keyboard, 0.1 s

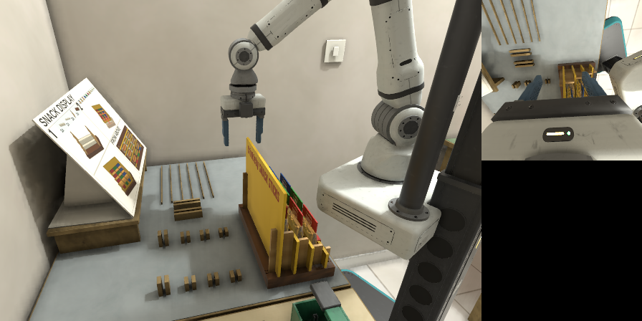R 6 318 759, 0 100 0, 97 0 23, 80. Base. Camera 537, 0 45 89, 100 0 0

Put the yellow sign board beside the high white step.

> a4 f7 w18
